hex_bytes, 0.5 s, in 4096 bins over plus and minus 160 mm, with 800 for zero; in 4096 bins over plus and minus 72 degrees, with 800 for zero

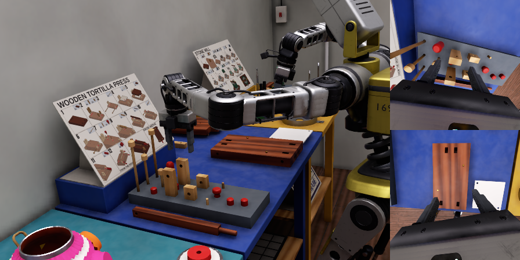R 266 410 1511, -33 94 7, 23 1 97, 79. L -90 475 1222, -1 100 0, 88 1 -48, 66. Base. Camera 643, -3 33 95, 100 9 0

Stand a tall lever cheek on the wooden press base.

80080080080080080047B80380EA087F2804800659800800800
